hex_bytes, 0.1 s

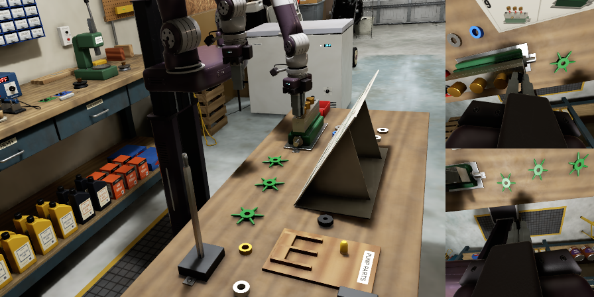R 15 307 1147, 0 100 0, -37 0 -93, 5. L 209 453 1269, 0 100 0, -76 0 -65, 11. Base. Camera 1385, -4 40 91, 99 11 0

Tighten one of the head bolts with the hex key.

800800800800800800FFF8008008008027FCACBFEA800800800
